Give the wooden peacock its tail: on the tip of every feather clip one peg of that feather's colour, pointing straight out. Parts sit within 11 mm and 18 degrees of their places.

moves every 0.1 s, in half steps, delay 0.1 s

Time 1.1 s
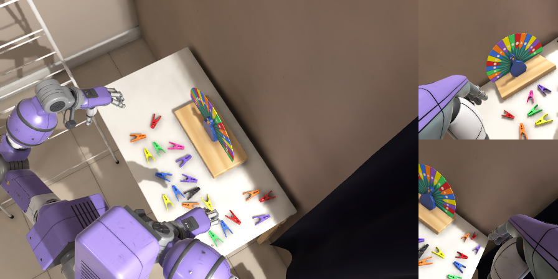C568 R492778301500600500583500556096t515488623i521606624m504606625r487607622e529728238 L423793390500600500417500444096t515512623i521394624m504394625r487393622e356792345

hold
Lm500502500
Li498500500m500519499r500511501
Li496500500m500544485r500542494
Li495500500m502555462r502563467
Lm502541456r503550448
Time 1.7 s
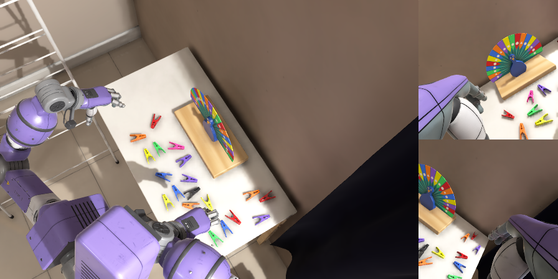C568 R492778301500600500583500556096t515488623i521606624m504606625r487607622e529728238 L423793390500600500417500444086t515512623i518395624m504428617r487423620e356792345

Li498500500m502517469r503523456
Lr501504479
Lm500501494r500500492
Lm500500496
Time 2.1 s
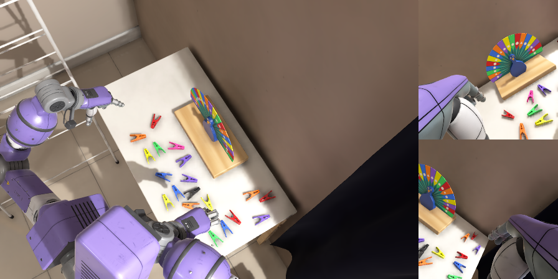C568 R492778301500600500583500556096t515488623i521606624m504606625r487607622e529728238 L423793390500600500417500444072t515512623i515395624m506456578r490461570e356792345

Rm500498500
Ri498500500m500481499r500489501
Ri496500500m500456485r500458494
Ri495500500m502445462r502437467
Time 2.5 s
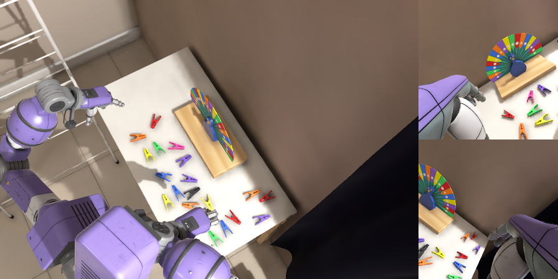C568 R492778301500600500583500556096t515488623i520606624m504594625r487599622e529728238 L423793390500600500417500444072t515512623i515394624m506456575r490460567e356792345

Rm502459456r503450448
Ri498500500m502483469r502478458
Rr501496479
Rm500499494r500499493
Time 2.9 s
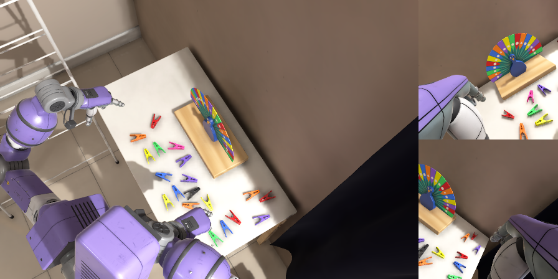C568 R492778301500600500583500556071t515488623i516605624m506544579r490540573e529728238 L423793390500600500417500444072t515512623i515394624m506456575r490460567e356792345

Rm500500496r500500495
hold
R496504499501500506500r500501498
R487510497499502514500
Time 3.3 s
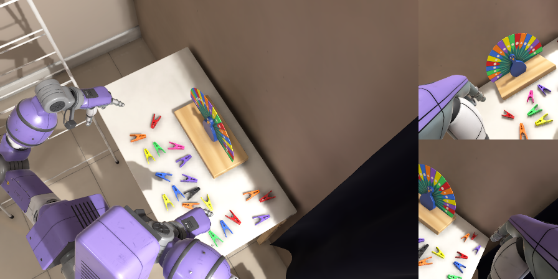C568 R491779301500600500583500556072t515488623i515605624m506544575r490540567e529728238 L423793390500600500417500444072t515512623i515394624m506456575r490460567e356792345

R478518492497504523500
R470522489495504532500
R460522486495506542500
R451522484493510551500e523538493
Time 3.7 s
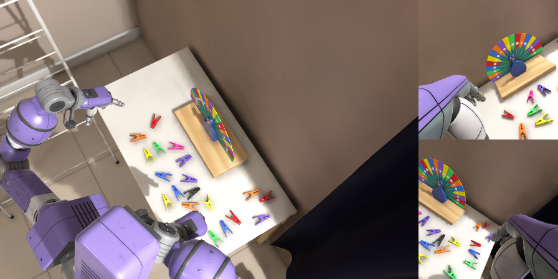C568 R485782299480598498583518553072t515488623i515606624m506544575r490540566e532732238 L423793390500600500417500444072t515512623i515394624m506456575r490460567e356792345

R441520481490514561500e526546490
R434510477486516568500
R428498475483520576500
R429482474479526583500
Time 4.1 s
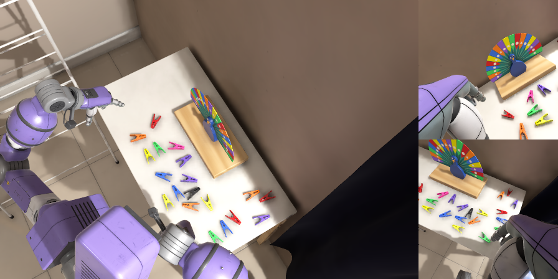C568 R470785294437578495570559541072t515488623i515606624m506544575r490540566e537743237 L422793390500600500417500444072t515512623i515394624m506456575r490460567e356792345

R430464475474530590500
R441444478466532593500
R454424481458534600500
R478410490452536605500
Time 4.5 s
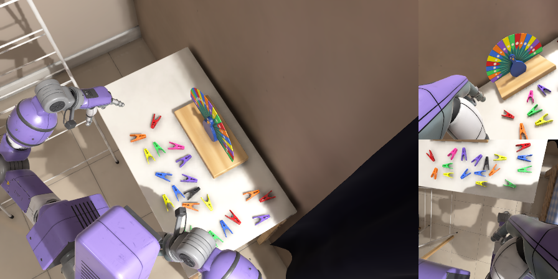C568 R454773290402522504522597512072t515488623i515606624m506544575r490540566e543759232 L423793390500600500417500444072t515512623i515394624m506456575r490460567e356792345

R501398498442538610500
R531394509434534611500
R556396517431530609500
R572404522427526603500e494558447
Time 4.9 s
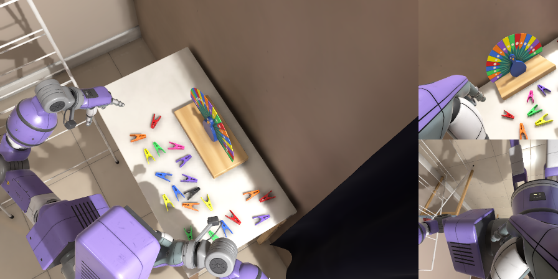C568 R457749291418455536445580475072t515488623i515606624m506544575r490540566e545779223 L423793390500600500417500444072t515512623i515394624m506456575r490460567e356792345

R580416525427520598500e495534445
R584432529426516592500e496520448
R586452533426514586500e495514455
R592470538423512587500e494510459
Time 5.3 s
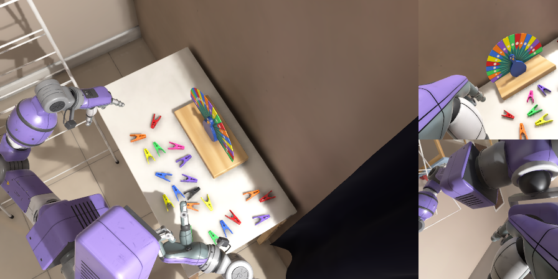C568 R476732298465445576408506462072t515488623i515606624m506544575r490540566e544787212 L423793390500600500417500444072t515512623i515394624m506456575r490460567e356792345

R597488542421512588500e494504459
R597508542420512590500e493500467
R594526539419512589500
R583544531420512584500
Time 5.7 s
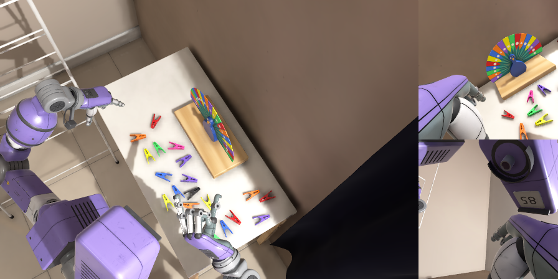C568 R498732308496488599427433489072t515488623i515606624m506544575r490540566e543787203 L423793390500600500417500444072t515512623i515394624m506456575r490460567e356792345

R569556517423512580500e495496478
R552564503426510576500e495498481
R536570490428508570500e496496479
R519572479432506563500e497494482
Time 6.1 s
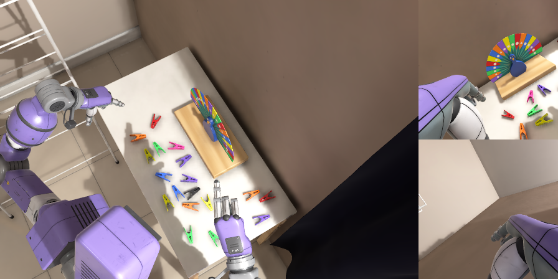C568 R511747311494542590477411540072t515488623i515606624m506544575r490540566e542785198 L423793390500600500417500444072t515512623i515394624m506456575r490460567e356792345

R505572468434506560500e497492482
R495566458436506554500e497492485
R486560450440504549500e497494482
R481554447445504540500e497492482
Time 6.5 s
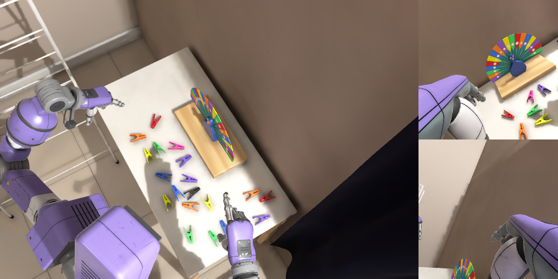C568 R511763302471573562513439578072t515488623i515606624m506544575r490540566e541784194 L423793390500600500417500444072t515512623i515394624m506456575r490460567e356792345

R478548444447502537500e497492485
R479538447452502531500e499494489
R480530448459500526500e498496490
R480524451462500521500e498494493
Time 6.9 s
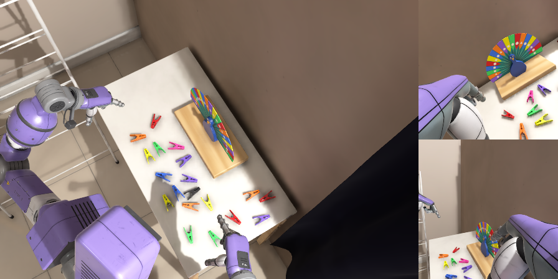C568 R505773289452581534527477593072t515488623i515606624m506544575r490540566e540783190 L423793390500600500417500444072t515512623i515394624m506456575r490460567e356792345

R483520458469500516500e498494496
R486514466474500513500e500496497
R490510474480498509500
R494506482488498506500
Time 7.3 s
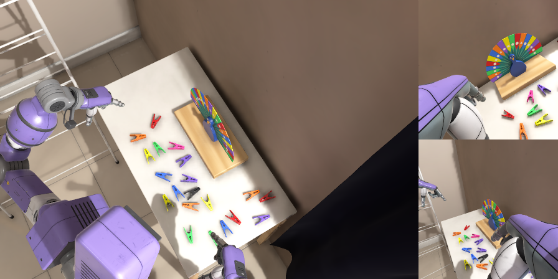C568 R501777280442580517528500596072t515488623i515606624m506544575r490540566e540782188 L423793390500600500417500444072t515512623i515394624m506456575r490460567e356792345

R496504492495500503500
R498500496
hold
hold
L516508493503500490500
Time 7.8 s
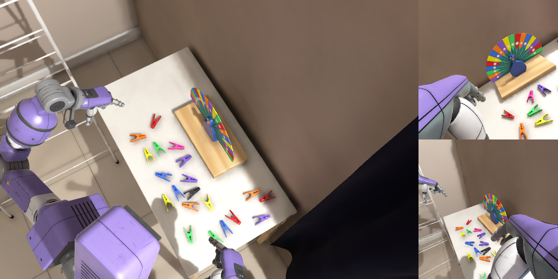C568 R501778278440579513528505596072t515488623i515606624m506544575r490540566e540782188 L423793390500600500417500444072t515512623i515394624m506456575r490460567e356792345

L533518485505498478500
L548526479506496467500
L557532474508496461500
L565536470509496456500
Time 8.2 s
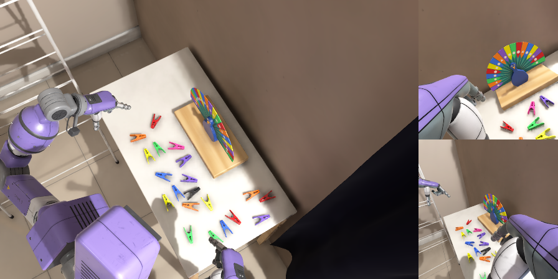C568 R501778278440579513528505596072t515488623i515606624m506544575r490540566e540782188 L429796388514599503419514443072t515512623i515394624m506456575r490460567e355798340

L572540468509496451500
L576544466510496446500
L577546465511496448500
L577544465511496448500
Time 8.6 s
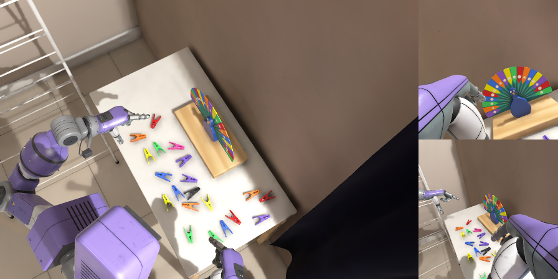C568 R501778278440579513528505596072t515488623i515606624m506544575r490540566e540782188 L446804381547587511431544443072t515512623i515394624m506456575r490460567e357815326

L576544466511496448500
L571540469510496452500
L565538473508498458500
L554532477508498465500
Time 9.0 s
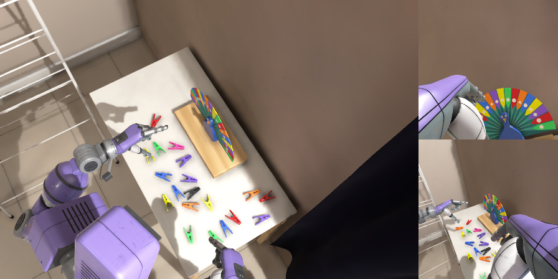C568 R501778278440579513528505596072t515488623i515606624m506544575r490540566e540782188 L463812374575563519454571446072t515512623i515394624m506456575r490460567e368834307

L542526483507498472500
L523514490503498484500
hold
hold
